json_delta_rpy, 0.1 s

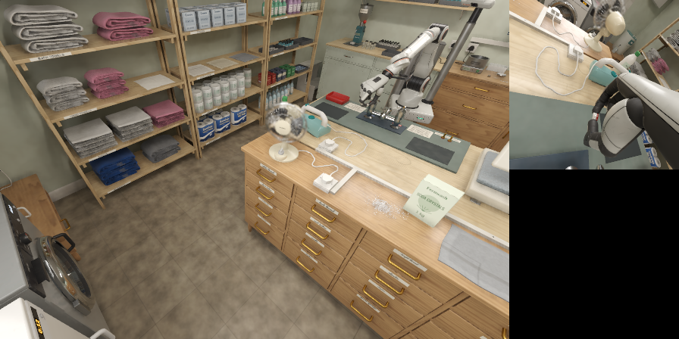R 623 -315 998, -3 -4 -100, 69 -72 1, 5, tips 24 47 154, 25 83 157, 9 64 89, -15 61 79, -31 60 72. Base. Camera 2167 -401 1662, -69 -30 -66, -42 91 2

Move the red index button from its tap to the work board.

{"arm": {"position": {"x": 9.6, "y": 19.3, "z": 3.1}, "rotation": {"roll": -1.3, "pitch": 1.0, "yaw": 2.0}, "grip": 0.00}}
